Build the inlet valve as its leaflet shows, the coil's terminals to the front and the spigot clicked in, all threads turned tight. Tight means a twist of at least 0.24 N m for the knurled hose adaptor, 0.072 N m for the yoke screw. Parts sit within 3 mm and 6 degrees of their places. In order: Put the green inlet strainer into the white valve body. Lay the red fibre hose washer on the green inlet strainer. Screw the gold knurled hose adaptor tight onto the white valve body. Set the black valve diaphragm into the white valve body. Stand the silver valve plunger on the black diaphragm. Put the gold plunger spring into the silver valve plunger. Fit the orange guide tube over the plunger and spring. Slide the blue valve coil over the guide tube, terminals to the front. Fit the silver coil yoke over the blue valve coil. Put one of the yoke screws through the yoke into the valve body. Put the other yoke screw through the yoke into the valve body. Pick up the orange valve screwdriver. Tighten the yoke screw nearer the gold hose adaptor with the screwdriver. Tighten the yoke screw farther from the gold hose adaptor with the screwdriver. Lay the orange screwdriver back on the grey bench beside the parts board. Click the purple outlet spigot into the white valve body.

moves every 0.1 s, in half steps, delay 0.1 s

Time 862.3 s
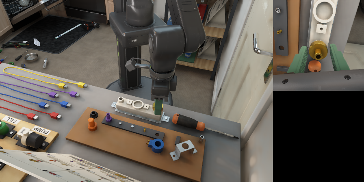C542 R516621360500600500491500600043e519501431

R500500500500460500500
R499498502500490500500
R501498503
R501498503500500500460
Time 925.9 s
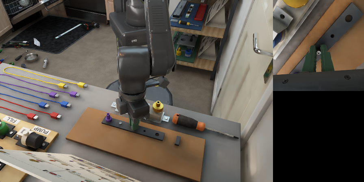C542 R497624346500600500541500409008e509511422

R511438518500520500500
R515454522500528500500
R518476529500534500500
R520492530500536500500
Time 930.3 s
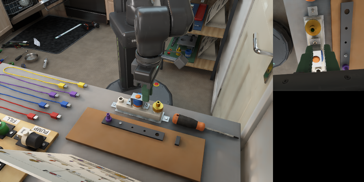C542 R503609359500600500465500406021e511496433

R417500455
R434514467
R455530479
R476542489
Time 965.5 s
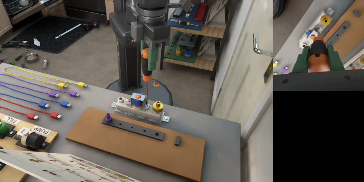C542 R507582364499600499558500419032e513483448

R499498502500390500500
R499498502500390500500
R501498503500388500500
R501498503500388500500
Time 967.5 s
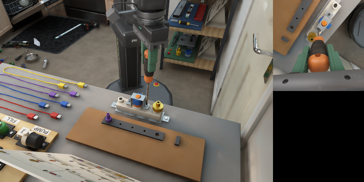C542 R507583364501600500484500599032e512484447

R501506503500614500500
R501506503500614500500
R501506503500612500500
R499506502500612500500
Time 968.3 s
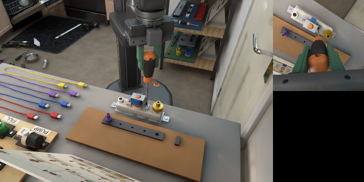C542 R507583364500600499600500505032e512484447

R501506503500612500500
R501506503500612500500
R501506503500614500500
R501506503500614500500
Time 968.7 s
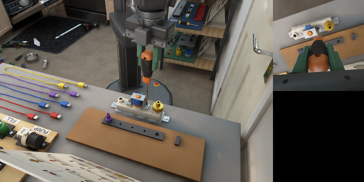C542 R507583364499600499571500430032e513484447

R501506503500612500500
R501506503500612500500
R500506504500614500500
R500506504497614501500
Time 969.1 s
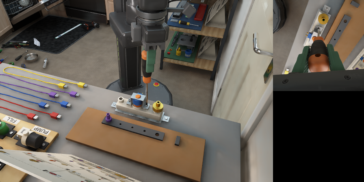C542 R507583364499600500495500400032e513484447

R501506503499614502500
R501506503500606500500
R499506502500566500500
R501506503500524500500
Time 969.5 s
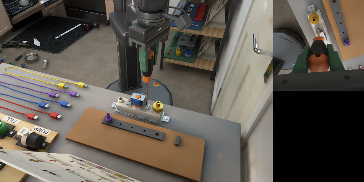C542 R507583364499600501433500426032e513484447

R501506503
hold
R501504503500500500500
R501498503500486500500
R501490503500464500500
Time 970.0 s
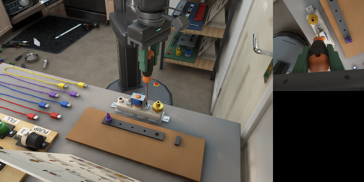C542 R507583364499600501433500426032e513484447

R500490504498432499500
R498492503498406499500
R499496502500392500500
R502498501502390501500
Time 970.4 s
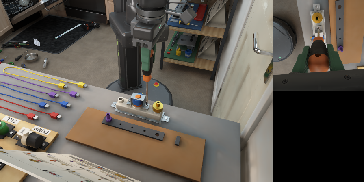C542 R507582364499600500482500402032e513484448

R502498501500390500500
R501498503500388500500
R499498502500388500500
R501498503500390500500
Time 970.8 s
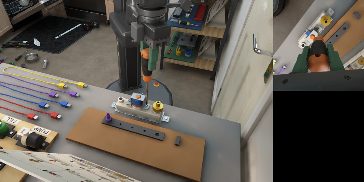C542 R507582364499600499562500421032e513483448

R501498503500390500500
R501498503500388500500
R499498502500388500500
R499498502500390500500
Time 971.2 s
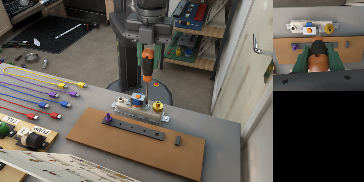C542 R507582364500600499600500493032e512483448

R501498503500390500500
R501498503500388500500
R501498503500388500500
R501498503500390500500
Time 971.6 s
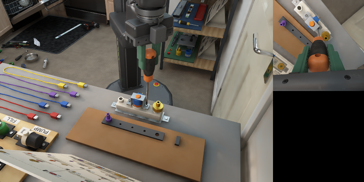C542 R507582364501600500572500569032e512483448

R501498503500390500500
R501498503500390500500
R501498503498388499500
R499498502498388499500
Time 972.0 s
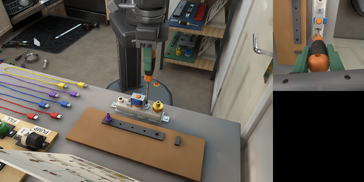C542 R507582364501600501498499600032e512484448

R499498502500390500500
R501500503499398502500
R501506503500434500500
R501510503500484500500
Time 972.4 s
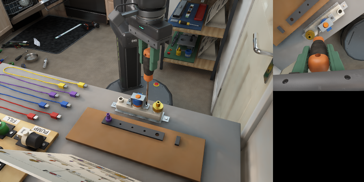C542 R507582364500600501429500570032e512484447

R499510502500542500500
R501506503500588500500
R501506503500608500500
R501506503500612500500
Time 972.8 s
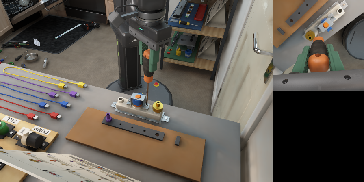C542 R507583364501600500451500587032e512484447

R501506503500614500500
R499506502500614500500
R499506502500614500500
R499506502500614500500
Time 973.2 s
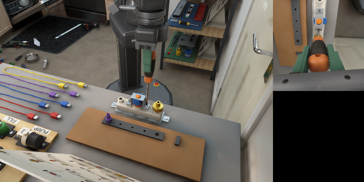C542 R507583364501600500542500591032e512484447

R501506503500612500500
R501506503500612500500
R501506503500614500500
R501506503500614500500
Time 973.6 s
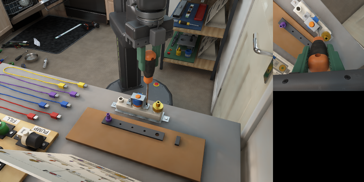C542 R507583364500600499595500530032e512484447

R501506503500612500500
R499506502500612500500
R499506502500614500500
R501506503500614500500
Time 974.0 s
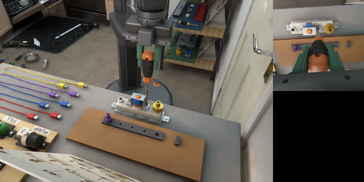C542 R507583363499600499586500450032e513484447

R501506503500614500500
R501506503500614500500
R500506504500612500500
R500506504497612501500
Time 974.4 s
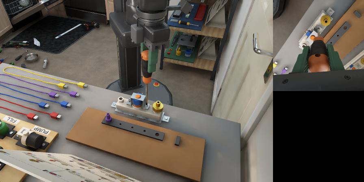C542 R507583363499600500520501402032e513484447

R500506504499614502500
R501506503500606500500
R499506502500566500500
R501506503500526500500
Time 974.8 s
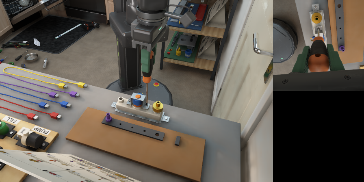C542 R507583364499600501446500416032e513484447

hold
hold
R501498503500484500500
R499490502500462500500
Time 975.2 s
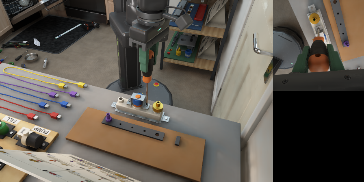C542 R507583364499600501443500418032e513484447

R499490502500432500500
R500492504500406500500
R501496503500392500500
R501498503500388500500
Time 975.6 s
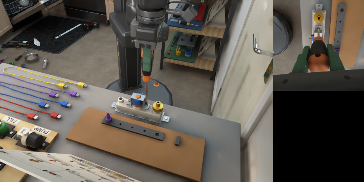C542 R507582364499600500497500400032e513484448

R501498503500390500500
R501498503500390500500
R500498500500388500500
R500498500500388500500
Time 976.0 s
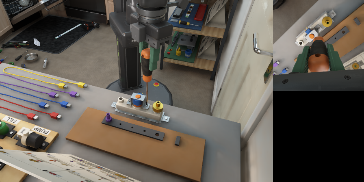C542 R507582364499600499572500431032e513483448

R501498503500390500500
R501498503500390500500
R501498503500390500500
R501498503500388500500
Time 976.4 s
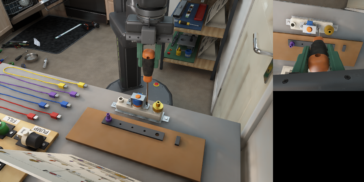C542 R507582364500600499600500507032e512483448

R501498503500388500500
R501498503500390500500
R499498502500390500500
R499498502500388500500
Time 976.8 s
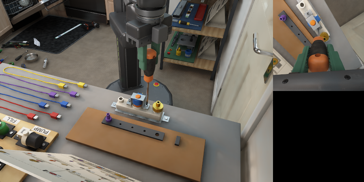C542 R507582364501600500562500579032e512484448

R501498503499388502500
R501498503499390502500
R501498503500390500500
R501498503500388500500
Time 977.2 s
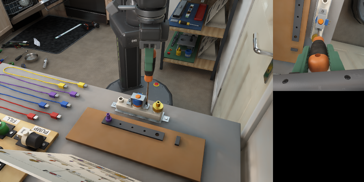C542 R507582364500600500483500599032e512484447

R501498503500388500500
R501500503500398500500
R499506502500436500500
R499512502500484500500
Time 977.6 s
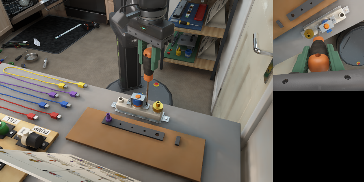C542 R507582364500600501419499559032e512484447

R501508503498542499500
R501506503500588500500
R501506503500608500500
R501506503500612500500
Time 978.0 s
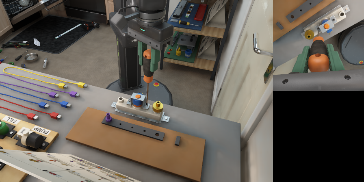C542 R507583364501600501448500585032e512484447

R501506503500614500500
R499506502500614500500
R499506502500614500500
R501506503500614500500
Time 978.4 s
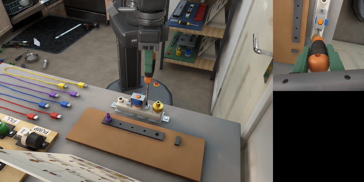C542 R507583364501600500528500596032e512484447

R501506503500614500500
R501506503500612500500
R499506502500612500500
R499506502500614500500
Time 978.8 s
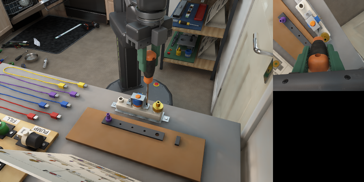C542 R507583364500600499590500544032e512484447

R501506503498614499500
R501506503498614499500
R501506503500614500500
R499506502500612500500
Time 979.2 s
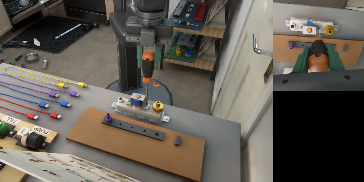C542 R507583364500600499593500462032e513484447

R501506503500612500500
R501506503500614500500
R501506503500614500500
R501506503500614500500
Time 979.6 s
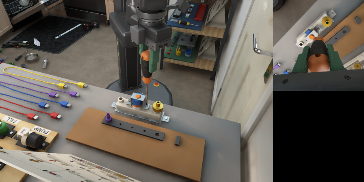C542 R507583364499600500534500406032e513484447

R500506504500612500500
R500506504500604500500
R500506504500568500500
hold
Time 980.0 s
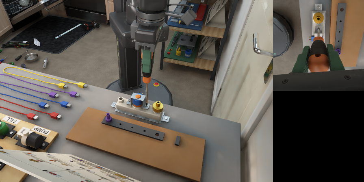C542 R507583364499600501459500409032e513484447

R501506503500506500500
hold
hold
R501498503500484500500
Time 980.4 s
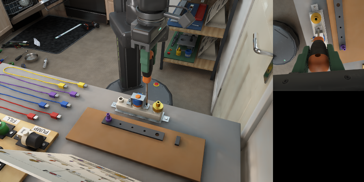C542 R507583364499600501455500411032e513484447

R501490503500464500500
R501490503500432500500
R501492503498404499500
R499496502500392500500
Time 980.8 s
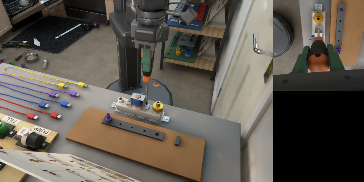C542 R507582364499600501482500402032e513484447

R499498502500390500500
R501500503500390500500
R501498503500390500500
R501496503500388500500
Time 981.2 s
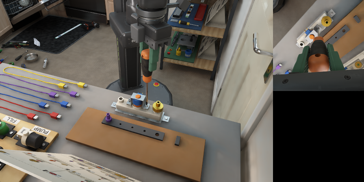C542 R507582364499600499567500426032e513484448

R501498503500388500500
R501498503500390500500
R499498502500390500500
R499498502500388500500
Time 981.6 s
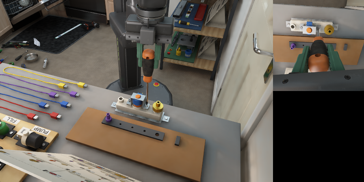C542 R507582364500600499600500500032e512483448

R501498503500388500500
R501498503500390500500
R501498503500390500500
R501498503500388500500
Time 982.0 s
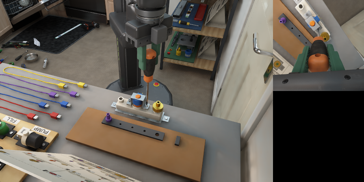C542 R507582364501600500567500574032e512484448

R501498503500388500500
R501498503498390499500
R499498502498390499500
R499498502499388502500
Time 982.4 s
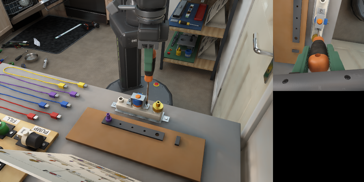C542 R507582364501600500489500599032e512484447

R501498503499388502500
R501498503500390500500
R501500503500398500500
R501506503500436500500
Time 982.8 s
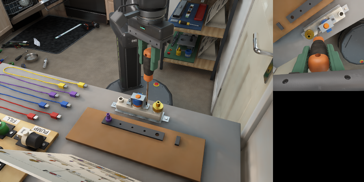C542 R507582364500600501420500559032e512484447

R501512503500484500500
R499508502500542500500
R499506502500588500500
R499506502500608500500
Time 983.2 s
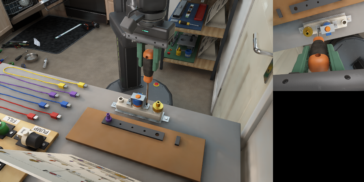C542 R507583364500600501422500562032e512484447

R501506503500612500500
R501506503500614500500
R501506503500614500500
R501506503500614500500
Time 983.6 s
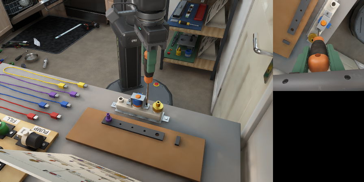C542 R507583364501600500493500600032e512484447

R501506503500612500500
R499506502500612500500
R499506502500614500500
R499506502500614500500
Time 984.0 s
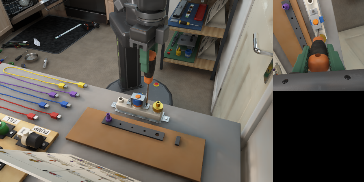C542 R507583364501600499569500572032e512484447

R501506503500614500500
R501506503500614500500
R501506503500612500500
R499506502500612500500
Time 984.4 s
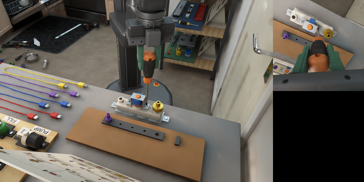C542 R507583364500600499600500497032e513484447

R499506502500614500500
R501506503500614500500
R500506504498606499500
R500506504498566499500
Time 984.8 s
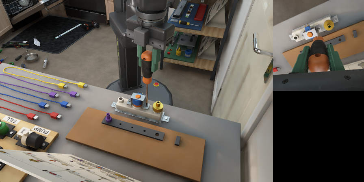C542 R507583363499600500572500431032e513484447

R501506503500526500500
hold
hold
R501506503500542500500
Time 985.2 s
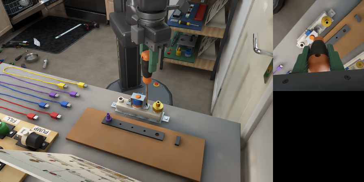C542 R507583364499600500549500413032e513484447

R501504503500584500500
R499504502500600500500
R499504502500594500500
R500504504498562499500
